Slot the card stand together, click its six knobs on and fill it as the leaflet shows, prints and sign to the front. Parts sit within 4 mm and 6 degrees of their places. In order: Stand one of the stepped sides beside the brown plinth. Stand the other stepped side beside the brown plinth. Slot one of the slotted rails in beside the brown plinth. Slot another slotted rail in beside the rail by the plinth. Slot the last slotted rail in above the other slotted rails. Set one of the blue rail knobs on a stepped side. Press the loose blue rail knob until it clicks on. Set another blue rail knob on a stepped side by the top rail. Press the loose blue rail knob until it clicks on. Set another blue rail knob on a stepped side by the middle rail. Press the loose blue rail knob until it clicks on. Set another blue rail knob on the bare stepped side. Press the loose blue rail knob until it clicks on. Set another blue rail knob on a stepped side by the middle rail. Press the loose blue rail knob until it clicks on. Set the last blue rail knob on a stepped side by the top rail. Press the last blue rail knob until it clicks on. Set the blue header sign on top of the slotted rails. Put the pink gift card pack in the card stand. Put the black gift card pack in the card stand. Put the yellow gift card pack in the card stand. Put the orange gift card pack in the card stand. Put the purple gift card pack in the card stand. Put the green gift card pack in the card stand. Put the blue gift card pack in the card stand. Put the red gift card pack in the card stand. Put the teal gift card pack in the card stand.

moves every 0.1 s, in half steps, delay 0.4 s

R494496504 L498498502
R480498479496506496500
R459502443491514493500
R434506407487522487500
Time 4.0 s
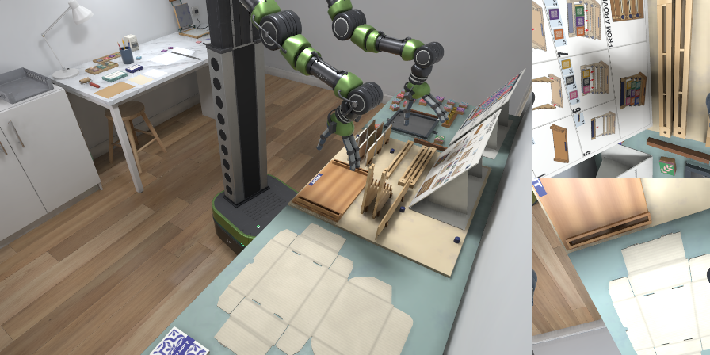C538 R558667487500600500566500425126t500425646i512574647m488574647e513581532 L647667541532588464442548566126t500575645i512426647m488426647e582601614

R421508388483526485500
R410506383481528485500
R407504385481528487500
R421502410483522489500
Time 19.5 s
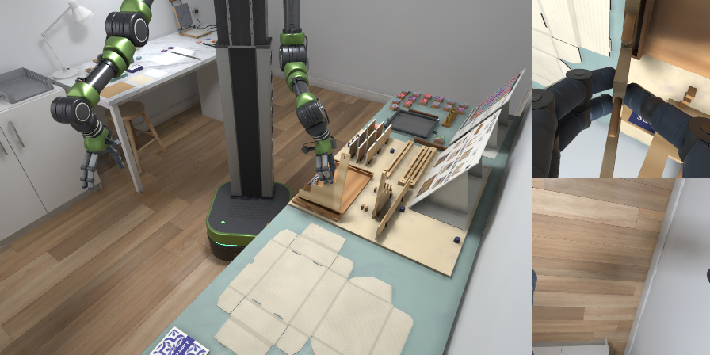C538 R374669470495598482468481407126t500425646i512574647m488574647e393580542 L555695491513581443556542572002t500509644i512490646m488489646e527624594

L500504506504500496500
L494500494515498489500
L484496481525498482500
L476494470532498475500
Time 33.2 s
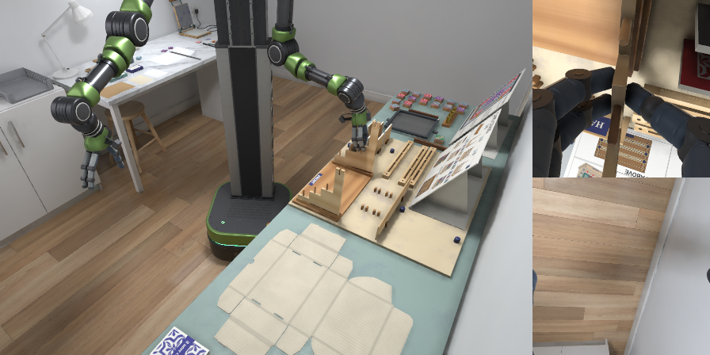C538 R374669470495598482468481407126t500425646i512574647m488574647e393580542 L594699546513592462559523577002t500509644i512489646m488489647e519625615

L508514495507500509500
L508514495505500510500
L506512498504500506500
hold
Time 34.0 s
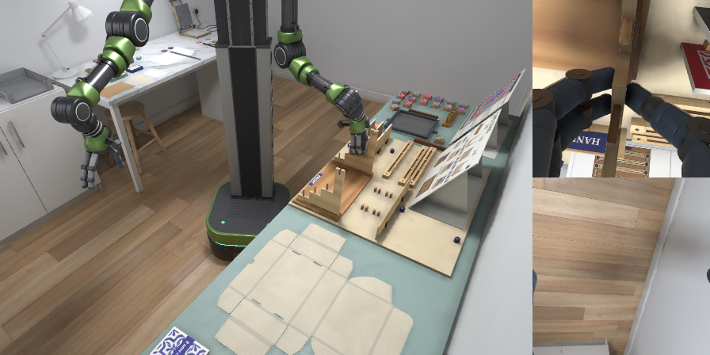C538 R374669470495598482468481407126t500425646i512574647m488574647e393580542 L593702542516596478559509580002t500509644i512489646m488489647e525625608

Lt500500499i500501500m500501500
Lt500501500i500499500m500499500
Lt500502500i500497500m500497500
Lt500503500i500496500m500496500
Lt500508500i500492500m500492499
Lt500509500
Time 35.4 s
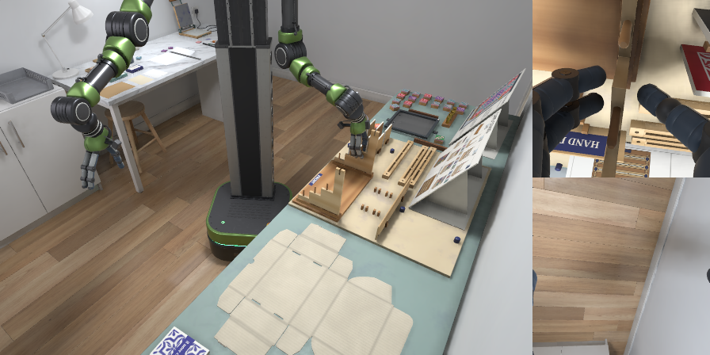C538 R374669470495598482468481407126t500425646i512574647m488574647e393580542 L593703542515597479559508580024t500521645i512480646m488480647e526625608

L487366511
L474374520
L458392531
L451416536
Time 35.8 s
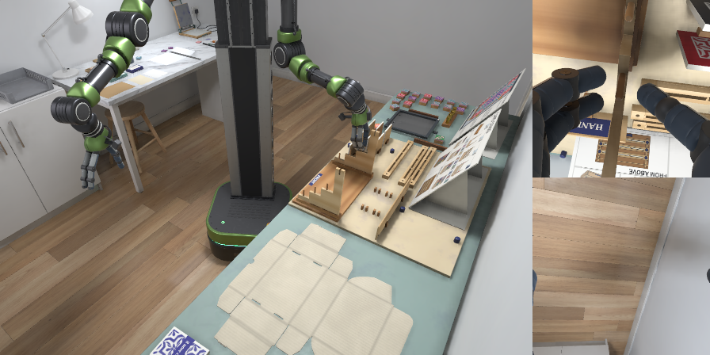C538 R374669470495598482468481407126t500425646i512574647m488574647e393580542 L593691542515596479559508580024t500521646i512480646m488480647e525625609

L451438538
L462456529
hold
hold
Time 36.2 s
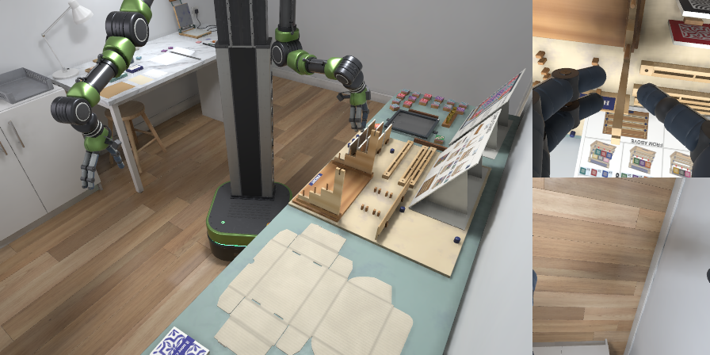C538 R374669470495598482468481407126t500425646i512574647m488574647e393580542 L589672545516596478559508580024t500521646i512480646m488480647e522625613

L498496504
hold
hold
hold
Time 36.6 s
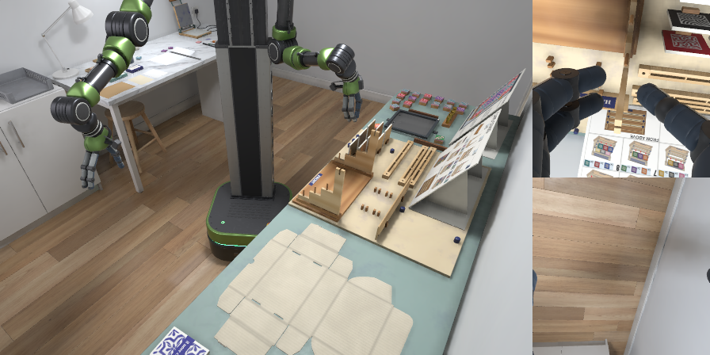C538 R374669470495598482468481407126t500425646i512574647m488574647e393580542 L583665549516596479559508580024t500521646i512480646m488480647e519625619

B497502500
B489507500
B477514500
B466521500
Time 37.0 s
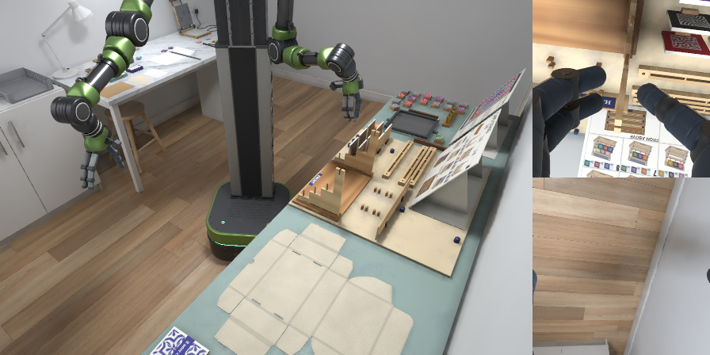C538 R374669470495598482468481407126t500425646i512574647m488574647e393580542 L583665549515597479559508580024t500521646i512480646m488480647e519625619

B457526501
B450530501
B446533501
B446533501
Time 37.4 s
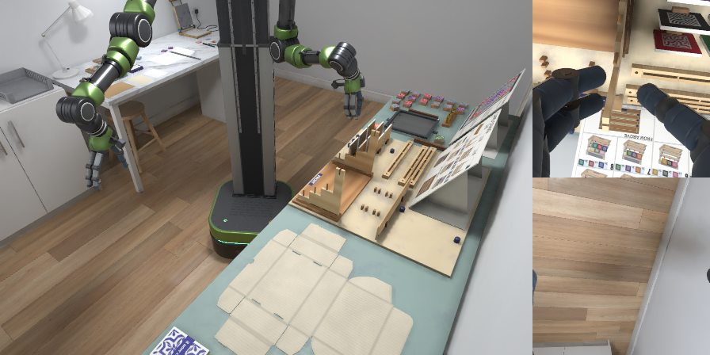C538 R377671474495598482468482407126t500425646i512574647m488574647e397581546 L587665554516597479559508580024t500521646i512480646m488480647e522625623

B450530501
B456526501
B465522501
B475516501
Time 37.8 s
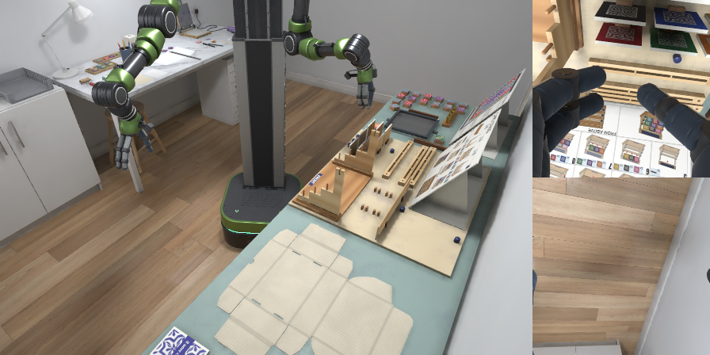C538 R394669496495598482469481407126t500425646i512574647m488574647e411581565 L603665576515596478559509580024t500521646i512480646m488480647e536625642

B487508500
hold
hold
hold
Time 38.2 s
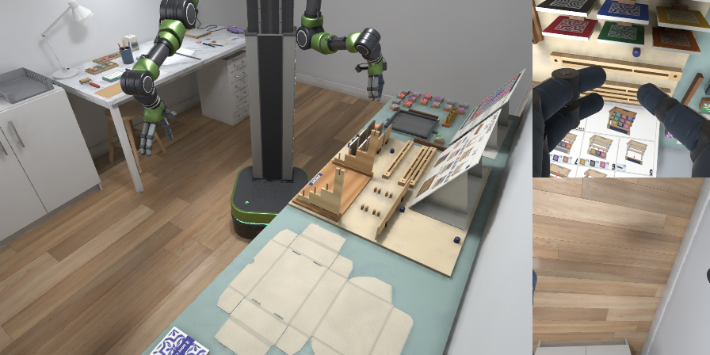C538 R408669513495598481469481407126t500425646i512574647m488574647e425580582 L616665593515596479559509580024t500521646i512480646m488480647e550625660

hold
hold
hold
hold
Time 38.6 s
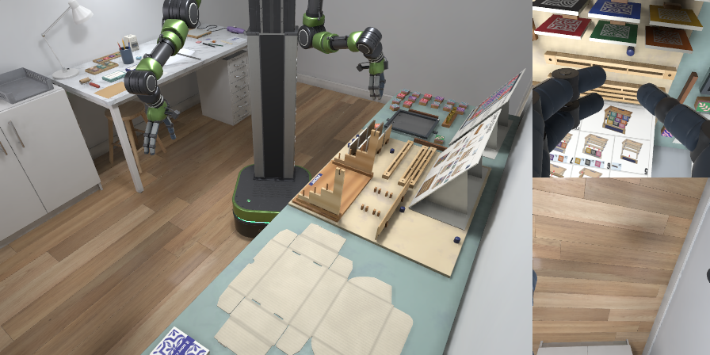C538 R408669513495598482469481407126t500425646i512574647m488574647e427580585 L617665593515597479559508580024t500521646i512480646m488480647e552625663

hold
hold
hold
hold
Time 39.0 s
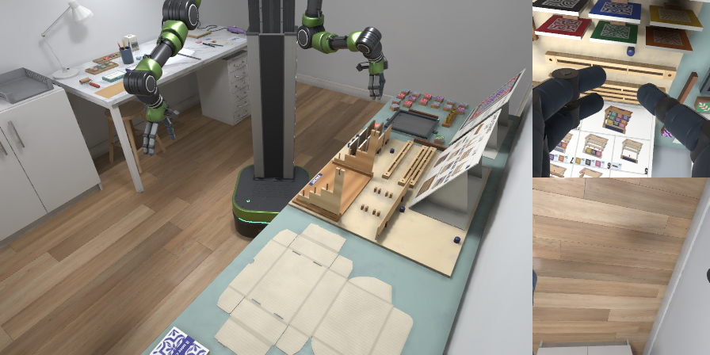C538 R408669514495598482469481407126t500425646i512574647m488574647e427580586 L617665594515596479559508580024t500521646i512480646m488480647e552625663

hold
hold
hold
R500506504e500504496 L500508502e502510498
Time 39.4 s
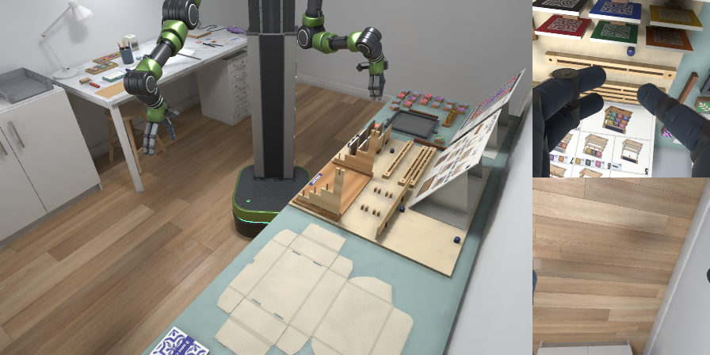C538 R408669513495598482469481407126t500425646i512574647m488574647e427580585 L617665594515597479559508580024t500521646i512480646m488480647e552625663

R500522504e500518496 L500524500e502524498
R500540504e500532494 L500542500e502540498
R500556504e497524484 L500558502e502550498
R500562504e494520480 L500564502e500556500
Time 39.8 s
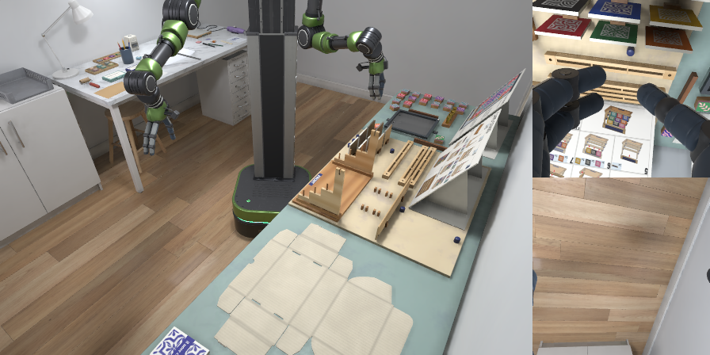C538 R408669514495598482469481407126t500425646i512574647m488574647e427580586 L617665594515596479559508580024t500521646i512480646m488480647e552625663

R502562504e497524482 L500566502e500558500
R502558504e497542490 L500560502e502558498
R502556504e500552496 L500558502e502560498
R500558504e500556498 L500560504e502560498
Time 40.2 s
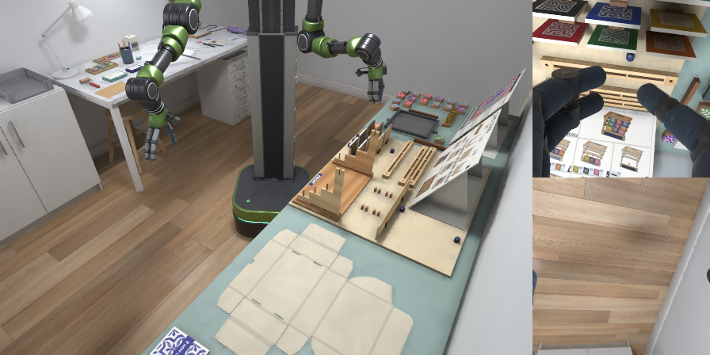C538 R408676514495598482469481407126t500425646i512574647m488574647e427584585 L617672594515596479559508580024t500521646i512480646m488480647e552629663

R500558504e500560500 L500560502e502562498
R500556504e500566502 L500560502e502562498
R500550504e503586514 L500552502e502562498
R500536506e505584518 L500538502e504552496
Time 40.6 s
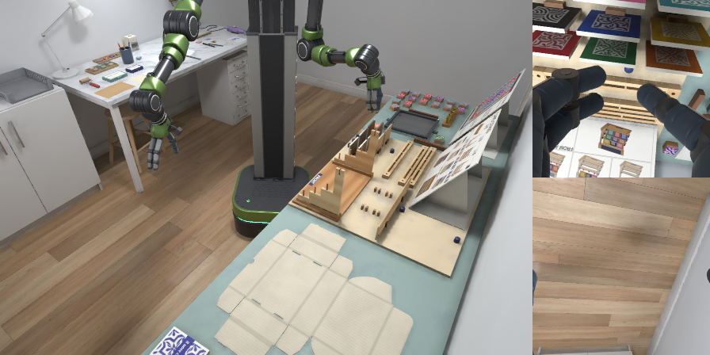C538 R408686513495598482469481407126t500425646i512574647m488574647e426589583 L617682594515596479559508580024t500521646i512480646m488480647e552639663

Re505560514
hold
R502502506
hold
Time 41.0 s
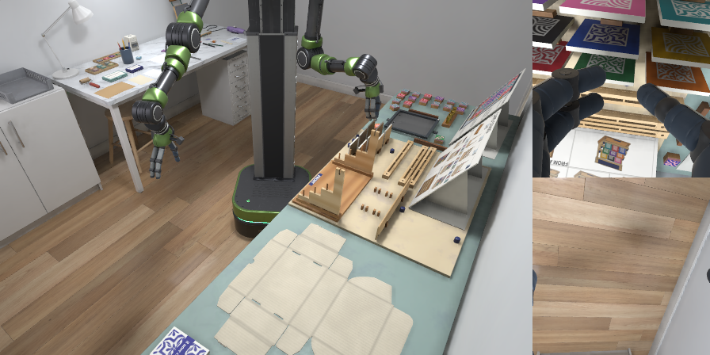C538 R408695513495598482469481407126t500425646i512574647m488574647e427600583 L617691594515597479559508580024t500521646i512480646m488480647e552648663

hold
hold
L518496499502516502500t500502500i500498500m500499500
L536494497506530506500t500506500i500494500m500494500
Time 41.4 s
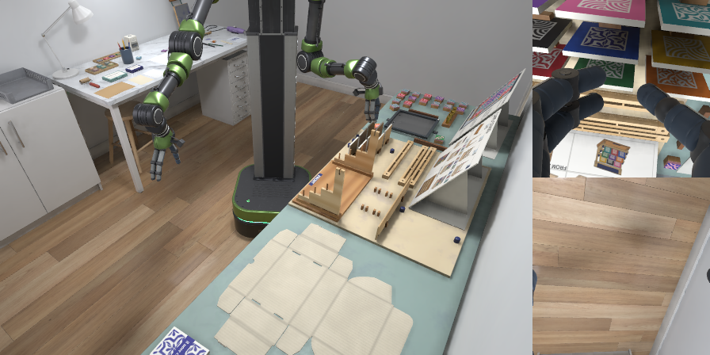C538 R408697514495598482469481407126t500425646i512574647m488574647e427608586 L617692594515596479559508580024t500521646i512480646m488480647e552652663

R500496504 L552496494509542507500
L558504493511546507500
L560512493512548505500
L558516493512550505500i500499500
